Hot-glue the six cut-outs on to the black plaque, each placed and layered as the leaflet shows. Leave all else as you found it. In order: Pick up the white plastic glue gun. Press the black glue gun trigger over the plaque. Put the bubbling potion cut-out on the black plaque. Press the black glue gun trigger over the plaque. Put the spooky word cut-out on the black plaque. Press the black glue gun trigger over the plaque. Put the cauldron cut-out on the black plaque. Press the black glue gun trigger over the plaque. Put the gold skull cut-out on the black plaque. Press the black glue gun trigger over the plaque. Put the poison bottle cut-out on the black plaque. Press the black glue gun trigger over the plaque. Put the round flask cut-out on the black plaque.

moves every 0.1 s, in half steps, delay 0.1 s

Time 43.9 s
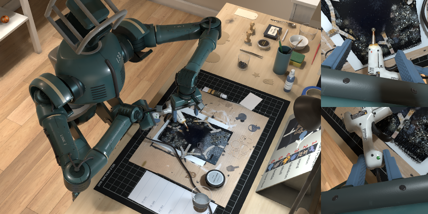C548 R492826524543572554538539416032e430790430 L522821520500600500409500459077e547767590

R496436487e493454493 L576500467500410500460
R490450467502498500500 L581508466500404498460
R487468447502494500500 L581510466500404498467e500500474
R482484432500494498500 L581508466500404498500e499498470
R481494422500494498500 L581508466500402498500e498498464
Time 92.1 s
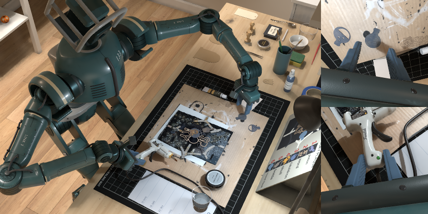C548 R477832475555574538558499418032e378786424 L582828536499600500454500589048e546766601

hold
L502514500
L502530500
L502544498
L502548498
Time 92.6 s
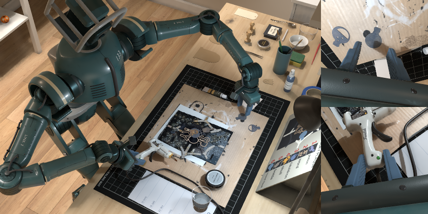C548 R477832475555574538558499418032e378786424 L582831536500600500454500589048e546767601

L502542500
L502530500
L500516500500502498500
L500508500
L500504500500500500500
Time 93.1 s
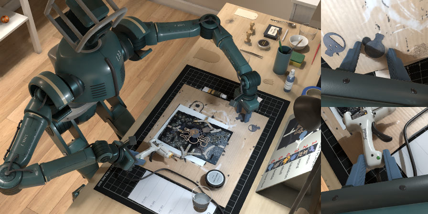C548 R477832475555574538558499418032e378786424 L583841536500600500455500589048e546771600

hold
hold
L500502500
L500500500500500500486
hold
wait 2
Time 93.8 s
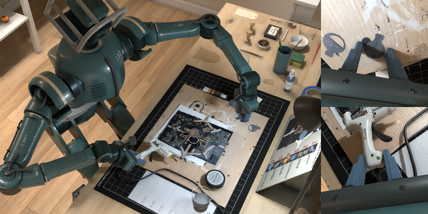C548 R477832475555574538558499418032e378786424 L583841536500600499455501589039e546771600

L500498500
L500490500
L498480498500500500495
L488472492500494500500
R500500500 L477468484500488500500
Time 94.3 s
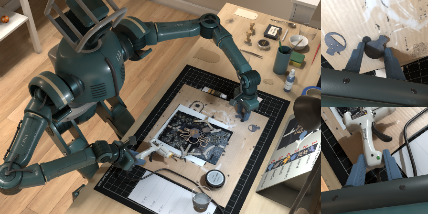C548 R477832475555574538558499418032e378786424 L583839536500600500455500589036e546770600

R500502500 L452474466500478500500
R500504500 L429484449500468500500
R500504500 L412494438500462500500e503486469
R500504500 L405498433500458500500e503484457
R500504500 L403500431500456500500
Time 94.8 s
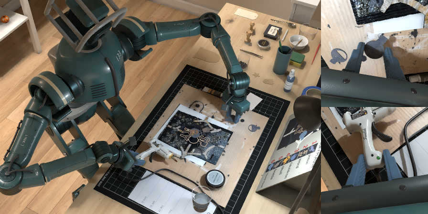C548 R477833475555574538558499418032e378786424 L568833525500600500435500576036e547767596

R500504500 L403500431500456500500
R500504500 L403498431500456500500
R500504500 L404498433498456500500
R500504500 L406500435498456498500
R500504502 L412504438498460498500e488492427
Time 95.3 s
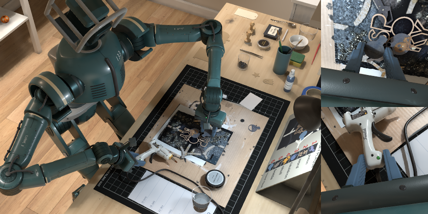C548 R477835475555574538558499418032e378787424 L541833507500600500410500544036e546765580

R498504500 L431506451500468500500e487494437
R498504500 L452508468500478500500e488496455
R500502500 L475508484498488500500
L493506495
hold
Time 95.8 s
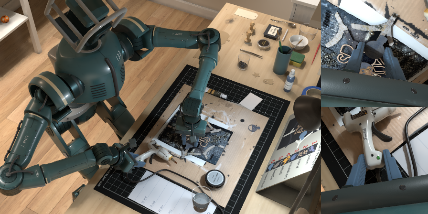C548 R477836475555574538558499418032e378787424 L525835496500600500402500520036e544764566

hold
L500500500
hold
L500502500500498500500
R500502500 L500506500500484500500
R500506500 L500510500500470500500
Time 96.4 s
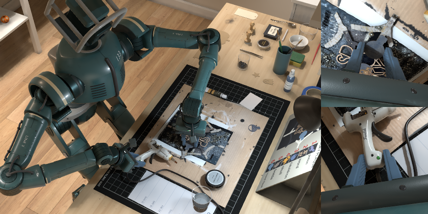C548 R477836475555574538558499418032e378787424 L525835495500600500402500518036e544764566

R500510500 L502512500500464500500
R500512500 L502514500500466500500
R500510500 L500512500500478500500
R500508500 L500508498
L500504500
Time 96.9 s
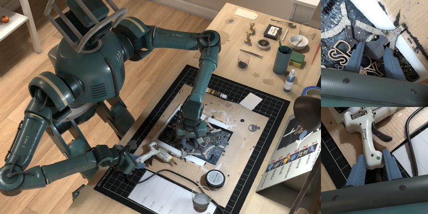C548 R477839475555574538558499418032e379788425 L525839495500600500400500491036e544765565

R500502500 L500502500
hold
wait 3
R500500500500500500520 L500500500500500500510
L500500500500500500508
hold
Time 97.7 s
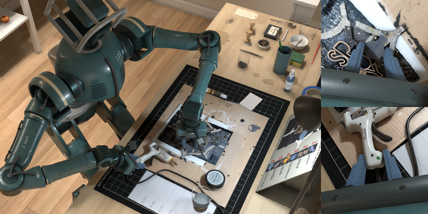C548 R477839475556574538558499418033e379789425 L525839495500600500400500492039e544766565

hold
hold
hold
R500498500 L500498500
R495492497 L500488500
R491480493e488482500 L500474502
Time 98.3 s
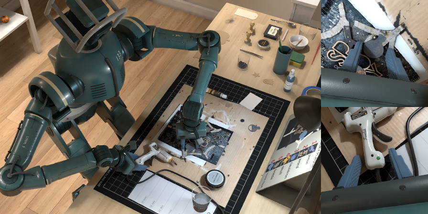C548 R477839475556574538558499418052e379789425 L525839495500600500400500492044e544766565

R484464489 L501456508
R479448485 L503444520500498500500
R479432485 L509440543500494500500
R482422487 L516442568500492500500
R484418489 L519444590500490500500
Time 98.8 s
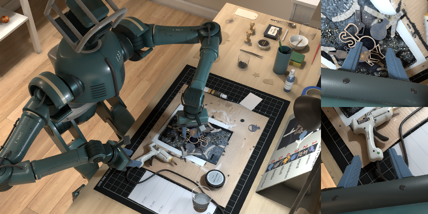C548 R472825472556574538558499418052e372782426 L527825502500600500401500489044e544760572

R484418490 L521448602502490500500
R487430494 L522450606502488500500e495486612
R491448495 L522450606502488502500e487490614
R497472496 L524452605502490502500e478496611
R500490498 L523454600502490500500
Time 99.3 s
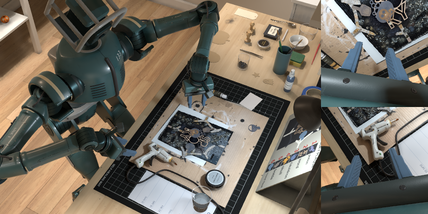C548 R469807470556574538558499418052e367776427 L532811530500600500402500479044e544756601

L516462581502492500500
R500498498498500500500 L512474557502494500500
L507486531
R500500500500500500500
hold
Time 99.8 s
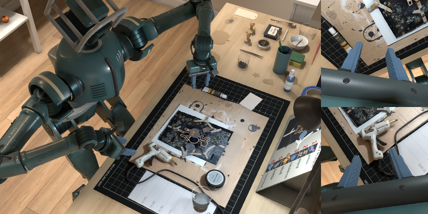C548 R469806469556574538558498418052e367776427 L535804546500600500404500474044e538758620

hold
hold
hold
hold
hold
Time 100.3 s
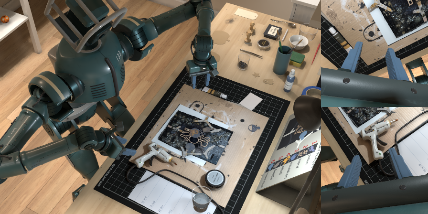C548 R469806469556574538558498418052e367776427 L535804546500600500404501474044e538758619

hold
hold
hold
